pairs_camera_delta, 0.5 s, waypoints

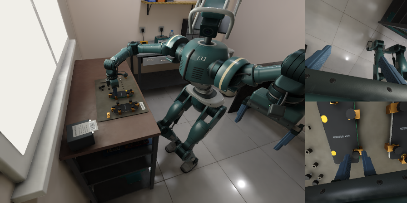R -258 -61 1006, -3 76 65, 41 60 -69, 25. L 315 89 439, -4 78 62, -54 -54 64, 110. Base. Camera 649, 4 -78 -62

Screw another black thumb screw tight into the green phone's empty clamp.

R: position x=+0 y=+5 z=+5 rotation rx=-1.2 ry=-0.1 rz=+0.5 | L: position x=+0 y=+0 z=+0 | base forward=+0 left=+0 turn_left=+0.0
